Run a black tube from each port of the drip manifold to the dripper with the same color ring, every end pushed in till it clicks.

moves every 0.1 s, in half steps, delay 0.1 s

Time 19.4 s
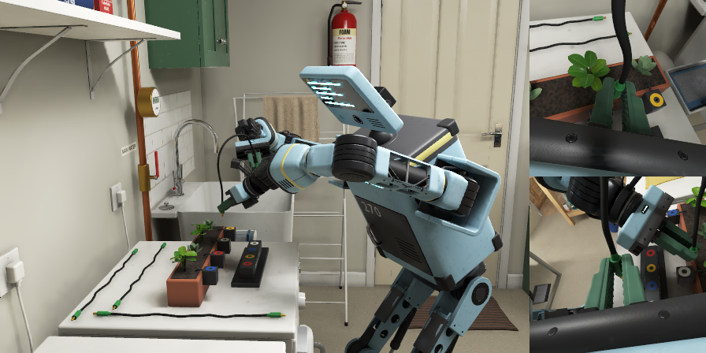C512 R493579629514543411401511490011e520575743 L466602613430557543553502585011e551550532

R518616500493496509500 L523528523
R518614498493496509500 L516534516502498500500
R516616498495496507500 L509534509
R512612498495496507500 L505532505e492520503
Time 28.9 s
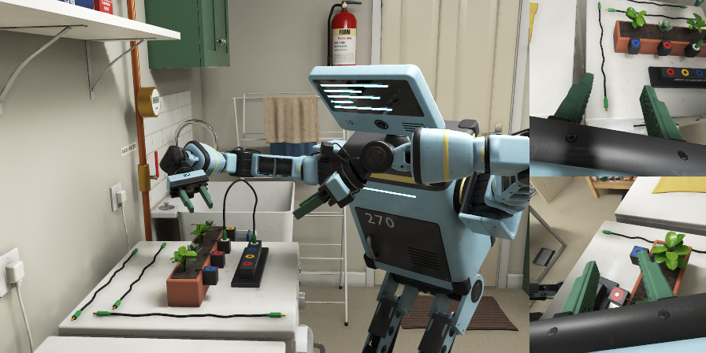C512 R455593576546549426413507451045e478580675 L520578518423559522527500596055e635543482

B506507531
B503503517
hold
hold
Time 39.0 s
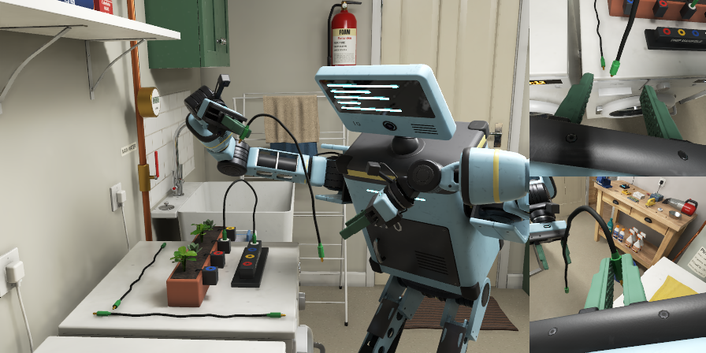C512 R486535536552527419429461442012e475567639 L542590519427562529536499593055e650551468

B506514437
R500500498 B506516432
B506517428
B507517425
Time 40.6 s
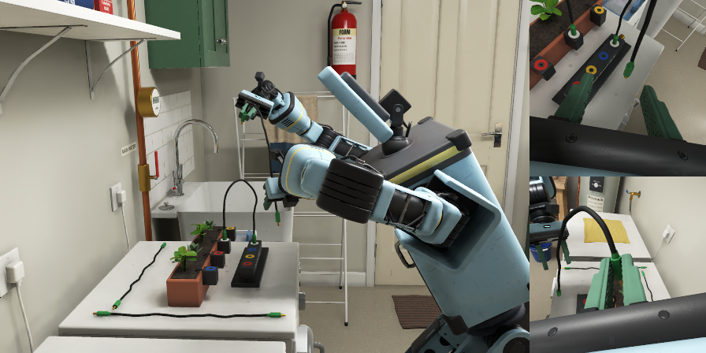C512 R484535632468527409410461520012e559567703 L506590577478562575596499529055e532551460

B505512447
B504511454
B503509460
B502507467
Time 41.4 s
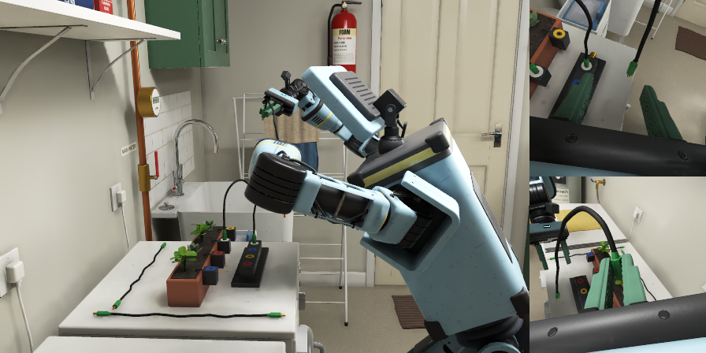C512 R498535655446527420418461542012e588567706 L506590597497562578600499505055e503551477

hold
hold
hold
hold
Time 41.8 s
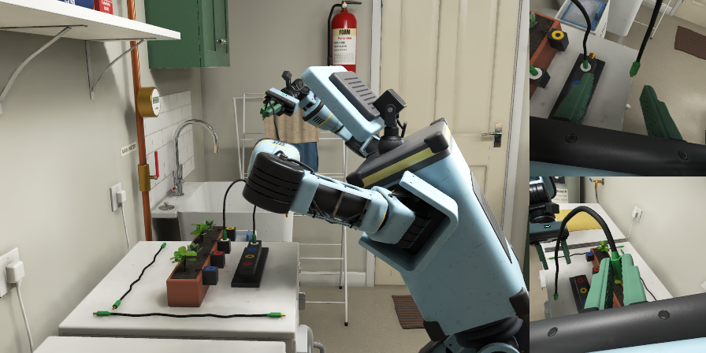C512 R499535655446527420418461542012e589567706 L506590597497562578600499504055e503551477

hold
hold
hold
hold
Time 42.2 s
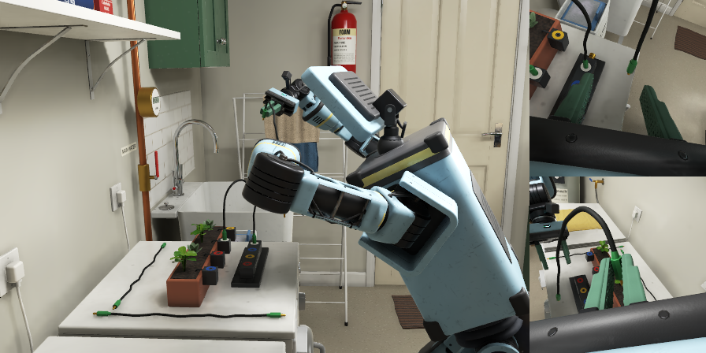C512 R499535655446527420418461542012e589567706 L506590597497562578600499504055e503551477

hold
hold
hold
hold
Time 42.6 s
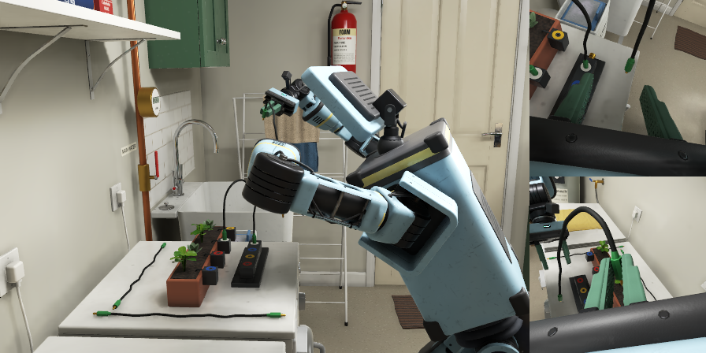C512 R499535655446527420418461542012e589567706 L506590597497562578600499504055e503551477

hold
hold
hold
hold
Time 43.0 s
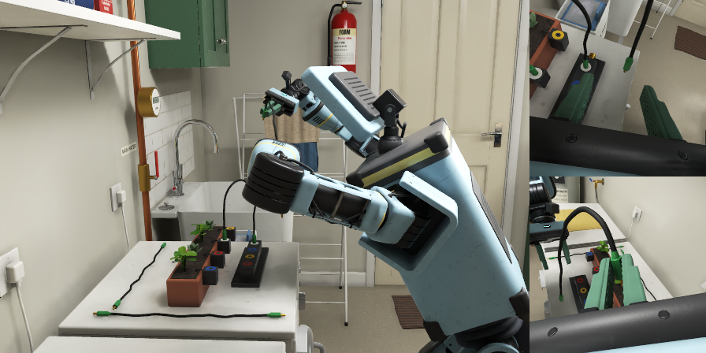C512 R499535655446527420418461542012e589567706 L506590597497562578600499504055e503551477

hold
hold
hold
hold
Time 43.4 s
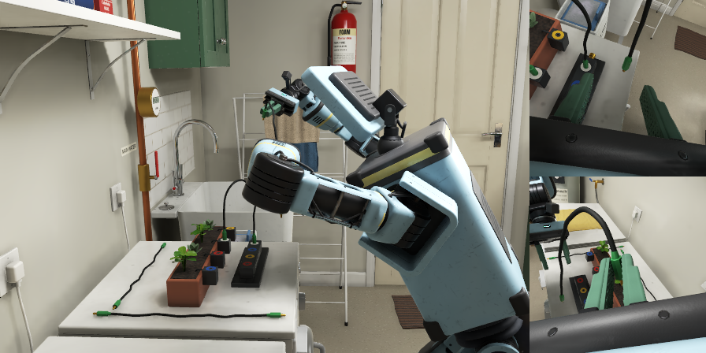C512 R499535655446527420418461542012e589567706 L506590597497562578600499504055e503551477

hold
hold
hold
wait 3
L506516515498500500500
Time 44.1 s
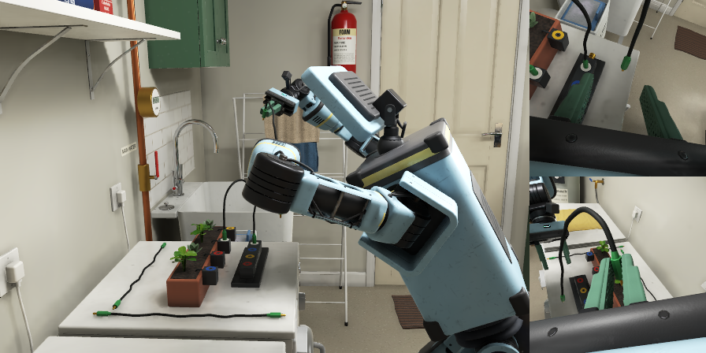C512 R499535655446527420418461542012e589567706 L506590597497562578600499504055e503551477

L510536531
L512552549496500501500
L514556559496498501500
L510548559496498501500
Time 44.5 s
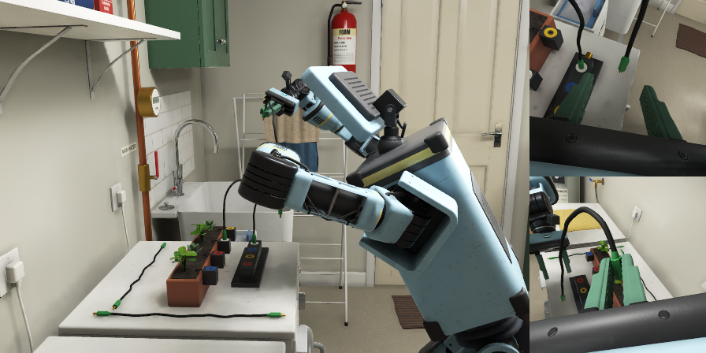C512 R499535655446527420418461542012e589567706 L508596603497564577600499504055e499550485

L505532554498500500477e484502567
L501518542
L500510528
L498504514
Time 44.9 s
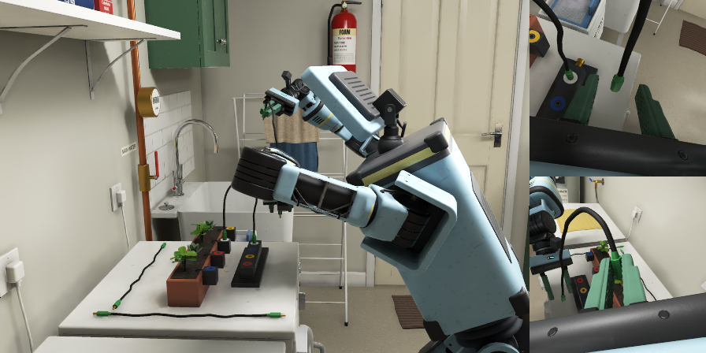C512 R499535655446527420418461542012e589567706 L510604615497565576600499505037e496551500

hold
hold
L502500500500500500468
hold
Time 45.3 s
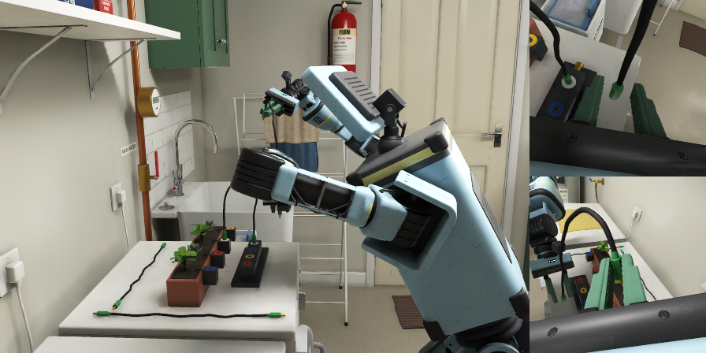C512 R499535655446527420418461542012e589567706 L509605617497565576600499505032e495552502

L500500500
hold
hold
hold
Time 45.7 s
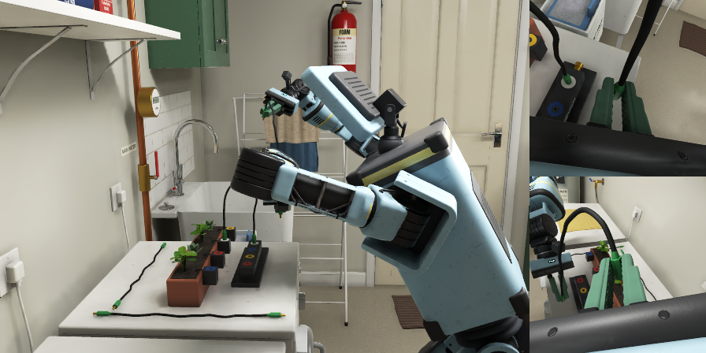C512 R499535655446527420418461542012e589567706 L509605617497565576600499505011e495552502

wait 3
R490524499494504499500 L495504495502498500500
R478552501490506497500 L491510489502494502500
R468576502485508496500 L486516484502492502500
R462590501481512494500 L481516480504490499500
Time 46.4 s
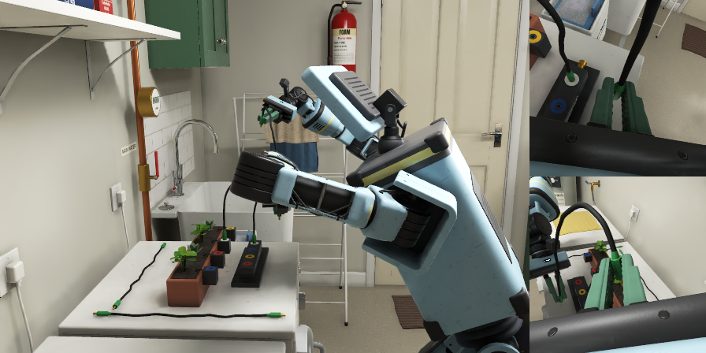C512 R496543655444524421419464546012e590571707 L508606615494564577600500507011e495553501

R458598499479514493500 L479518477504488499500
R456600500479512493500 L479520475504488501500e499524474
R454600502479512495500e498552498 L474518469504488501500
R452600502479514495500e499550496 L469518466506486501500
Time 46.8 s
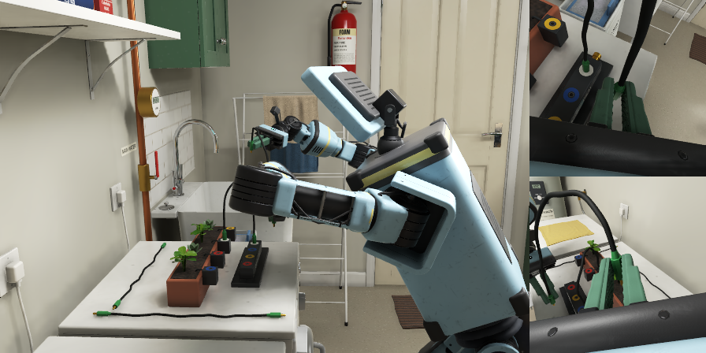C512 R486565655438514423423476559012e592583708 L503611610487562578599500516011e494559495

R452598500479514495500 L469516466506486501500
R452600500479512493500 L474518467504488501500
R450598502481512494500 L481524476502492502500
R448598503483512494500 L488532485502496502500
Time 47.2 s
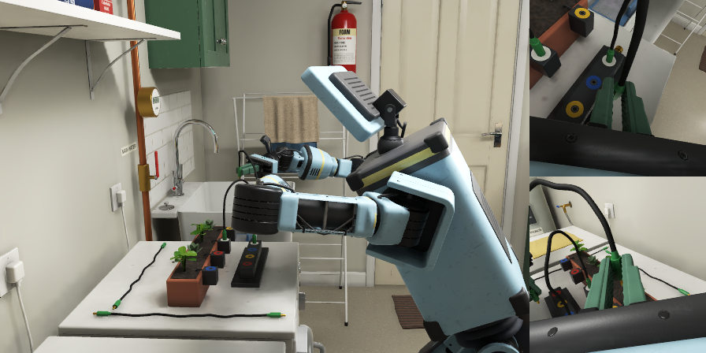C512 R476587655431505428428490569012e589596706 L497614603479558578597500525011e495566486

R454598504485510496500 L493532493
R462594503487508496500 L496528497500498500500
R476580501492506497500 L498524498e498512502
R490560499496504499500 L500518500
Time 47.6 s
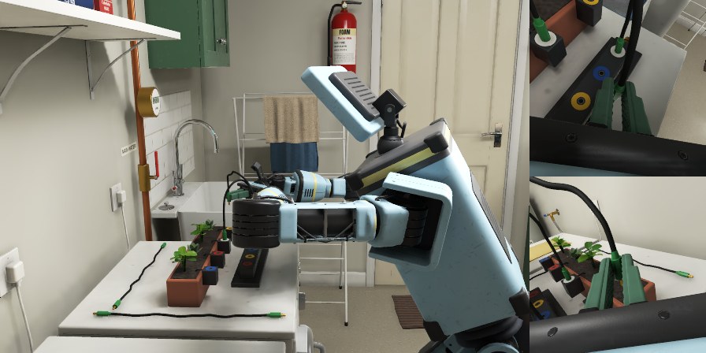C512 R467608656426501433433499574012e584610700 L496621601478558578596500527011e494572484

R496532501 L500510500
R500512500
hold
hold
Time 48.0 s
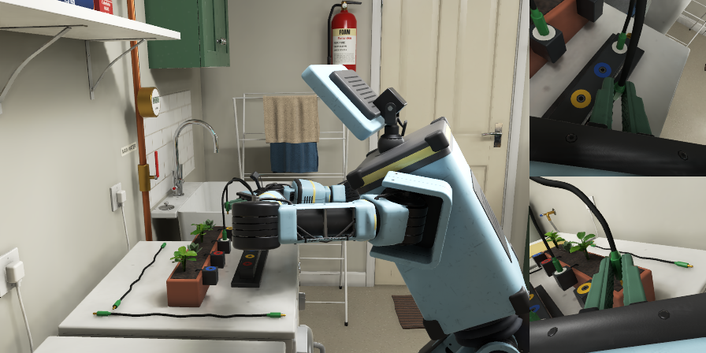C512 R466614656425500433433500575012e584615697 L495623601478558578596500527011e494574484

R505502473 L485500496500500498500
R509504442498500502500 L466502490
R512508420 L456506486500500498500
R511512416498500502500e495514495 L454508486499500496500
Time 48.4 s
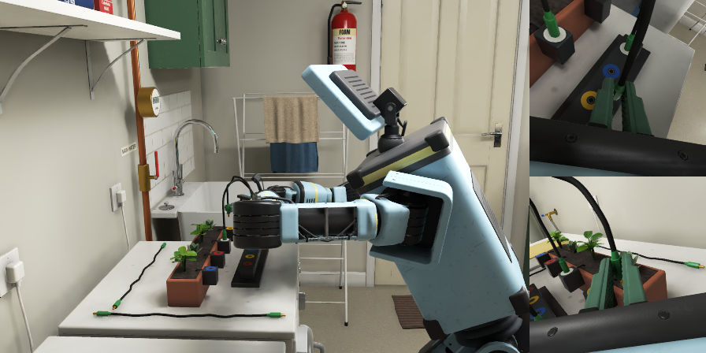C512 R467615648425499434434500575012e584616696 L491623600478558578596499527011e495573483

R510520436498500500500 L468514490
R506524467 L487518496
R502518488 L498516500e498504502
R501514496 L500512502e498502502
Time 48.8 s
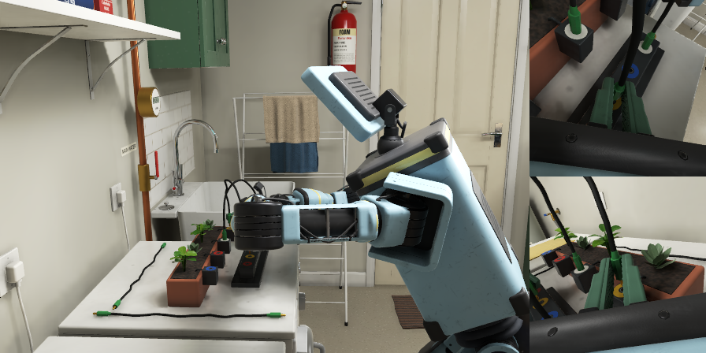C512 R469619636425498434434501575012e584620695 L485627598479559578596498527011e495573481

R500512500 L500512500
R498512500 L500514500
R498516500 L500514500
R500518498 L500516500498500498500
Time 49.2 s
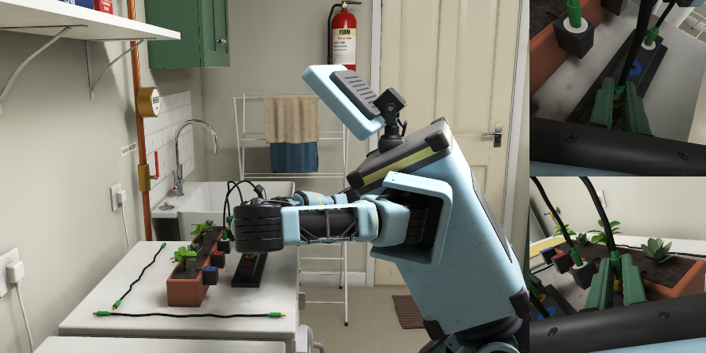C512 R469621636425498434434500575012e584621693 L485629598479559578596498527011e495574481

R498522498501500496500 L500520502
R498522498 L500522502
hold
L500518500
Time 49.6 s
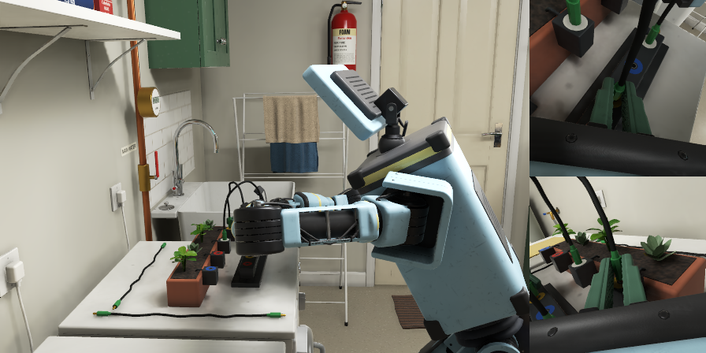C512 R469622636425497434434500575012e584622693 L485630598479558578596499527011e495576482

L500518500496500497500
hold
hold
R498528498 L500522502
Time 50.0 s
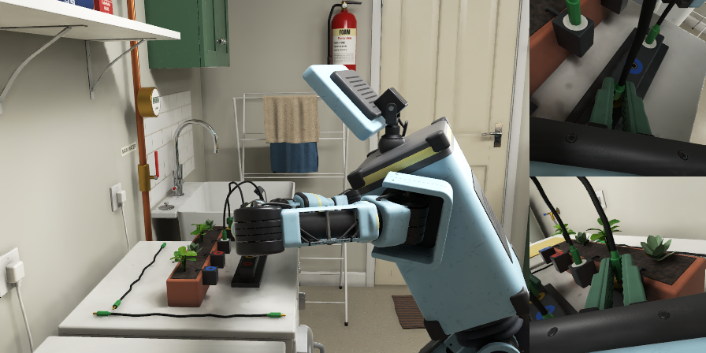C512 R469622636425497434434500575012e584623692 L485630598479558578596499527011e495576481

R498534498503498494500 L500526502495500495500
R498538498 L500530502
R498538498503498492500 L500534502493500495500
R498544498 L500538502
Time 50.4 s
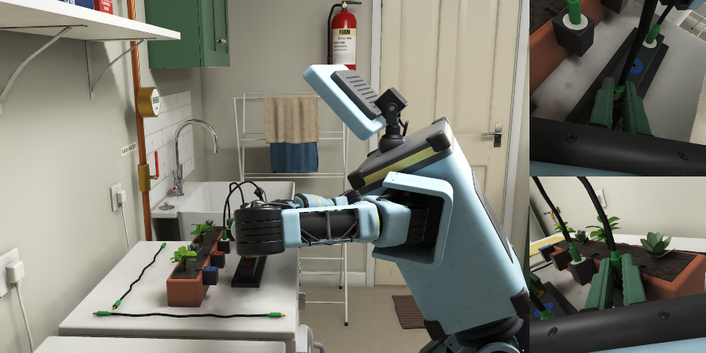C512 R469623636425497434434500575012e584624692 L485630598479558578596498527011e495576482

R498552498 L500542502
R498558496505500489500 L500546502491500493500
R498564496506500485500 L500548502
L500542502
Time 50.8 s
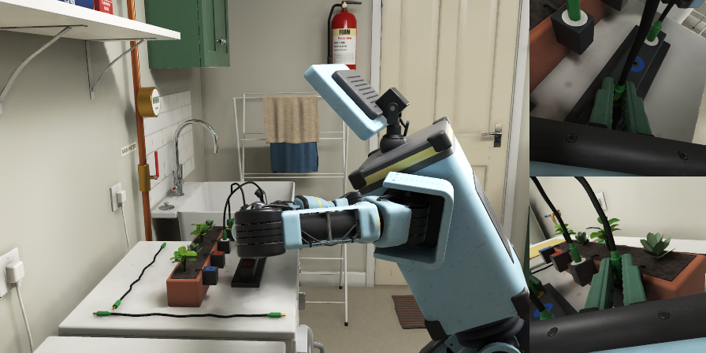C512 R469623636425495434434500575012e584625691 L485631598479559578596499527011e495577482

hold
hold
R496544497507498489500 L500528502493500493500
R496528497505498491500 L500516502495500495500e497490508
R496510497503498494500 L500502502498500496500
